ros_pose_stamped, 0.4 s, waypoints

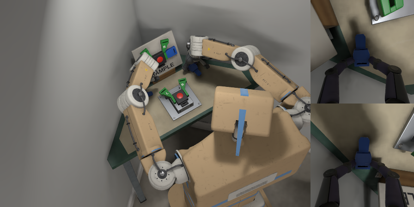R 547 -75 22, 17 4 -98, -27 96 -1, 32, tips 0 -23 145, 0 26 146. L 501 206 21, 0 12 -99, -100 7 0, 32, tips 0 23 145, 0 -26 146. Base. Camera -419 370 1877, 42 -10 -90, -40 -91 -8
right_pose: {position: {x: 0.5466, y: -0.0750, z: 0.0221}, orientation: {x: -0.136, y: 0.987, z: 0.009, w: 0.089}}
right_gripper: {position: 0.0324}
right_thumb: {thumb_x: 0.0000, thumb_y: -0.0228, thumb_z: 0.1449}
right_index: {index_x: 0.0000, index_y: 0.0263, index_z: 0.1459}
left_pose: {position: {x: 0.5008, y: 0.2060, z: 0.0206}, orientation: {x: -0.680, y: 0.731, z: 0.041, w: 0.041}}
left_gripper: {position: 0.0324}
left_thumb: {thumb_x: 0.0000, thumb_y: 0.0230, thumb_z: 0.1447}
left_index: {index_x: 0.0000, index_y: -0.0260, index_z: 0.1457}
base: {forward: 0.0000, left: 0.0000, turn_left: 0.000}

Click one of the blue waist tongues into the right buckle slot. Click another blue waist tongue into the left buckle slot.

right_pose: {position: {x: 0.5253, y: -0.0906, z: 0.0601}, orientation: {x: 0.139, y: 0.986, z: -0.014, w: 0.089}}
right_gripper: {position: 0.0177}
right_thumb: {thumb_x: 0.0000, thumb_y: 0.0143, thumb_z: 0.1242}
right_index: {index_x: 0.0000, index_y: -0.0283, index_z: 0.1105}
left_pose: {position: {x: 0.4404, y: 0.2038, z: 0.0645}, orientation: {x: -0.705, y: 0.707, z: 0.042, w: 0.041}}
left_gripper: {position: 0.0175}
left_thumb: {thumb_x: 0.0000, thumb_y: -0.0156, thumb_z: 0.1220}
left_index: {index_x: 0.0000, index_y: 0.0293, index_z: 0.1077}
base: {forward: 0.0001, left: 0.0000, turn_left: -0.001}
